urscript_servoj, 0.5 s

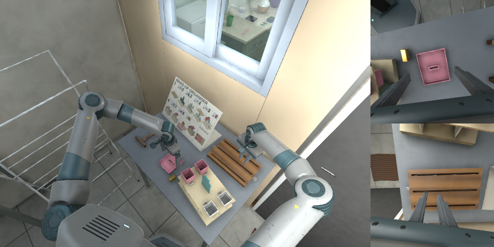R joints 104 32 -118 81 105 -72 75, 704 -238 119, 1 0 -100, 52 86 0, 27. L joints 106 29 -123 109 96 -63 49, 564 144 80, 0 0 -100, 42 91 0, 126. Torso joints 735. Base. Camera 111 -179 1088, 55 27 -79, 43 -90 -2
servoj([1.8110, 0.5544, -2.0559, 1.4179, 1.8295, -1.2504, 1.3151]) # right
rq_move(200) # right
servoj([1.8557, 0.5099, -2.1393, 1.9053, 1.6824, -1.0912, 0.8624]) # left
rq_move(5) # left
set_torso([0.735])
set_base([0.000, 0.000, 0.0000])

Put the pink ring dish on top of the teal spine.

servoj([1.8256, 0.5155, -2.1548, 1.8995, 1.6419, -1.0666, 0.9352]) # left
set_base([0.000, 0.000, -0.0001])
